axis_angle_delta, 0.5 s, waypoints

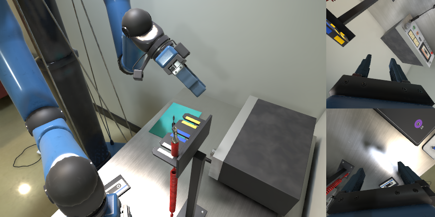R 550 -352 132, 6 0 -100, -69 -73 -5, 94. L 578 -10 342, 83 2 -56, -35 80 -49, 52. Camera 754 -402 653, -44 60 -67, 82 58 -2

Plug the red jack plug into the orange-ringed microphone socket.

right position: 0.0 -0.1 0.1; rotation: -0.71 -0.07 0.70 0.1
left position: -1.3 -10.7 5.5; rotation: 0.53 -0.59 -0.61 33.4
